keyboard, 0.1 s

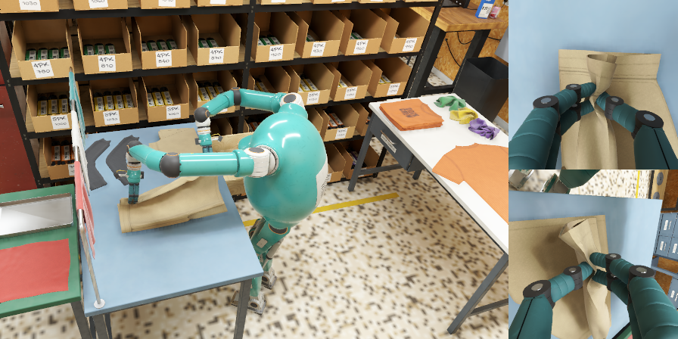R -83 1317 1540, 20 82 -54, 27 -58 -77, 0, tips 0 -9 143, 12 4 145, -12 5 145. L -399 1388 1352, -5 92 -38, -33 35 88, 0, tips 0 11 144, 12 -4 146, -12 -4 146. Base. Camera 2279, 6 65 76, 100 -10 0

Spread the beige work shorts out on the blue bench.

R> a2 f8 w6 k1 L> a1 f3 w3 k1
